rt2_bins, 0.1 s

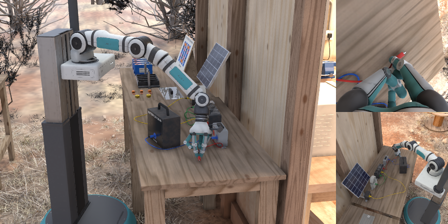R 717 -325 31, 0 -40 -92, -95 -28 13, 30, tips 0 32 91, 5 -6 149, 3 11 150, -16 22 108, 18 6 106. Base. Camera 886 -2178 897, -16 93 -33, 99 17 -1

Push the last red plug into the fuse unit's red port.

0 128 131 137 132 127 140 230 128 128 128 128 128 128 128 128 128 128 128 128 128 128 128 128 128 128
